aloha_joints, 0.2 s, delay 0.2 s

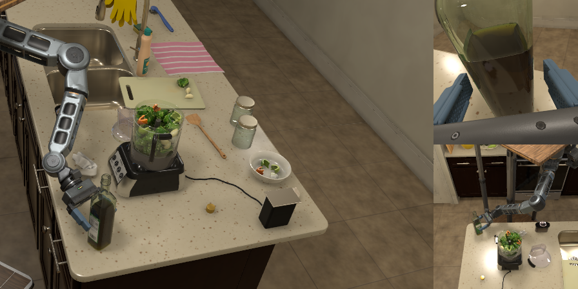R joints 63 83 124 95 13 -53 62, 130 -695 108, -26 -91 -31, -96 28 0, 94. Torso joints 483. Camera -889 -1219 1355, 77 17 -61, 37 -91 21
[1.092, 1.452, 2.163, 1.657, 0.220, -0.919, 1.086, 1.00, 0.483]

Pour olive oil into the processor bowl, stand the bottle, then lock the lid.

[1.140, 1.443, 2.150, 1.544, 0.209, -0.849, 1.076, 1.00, 0.482]
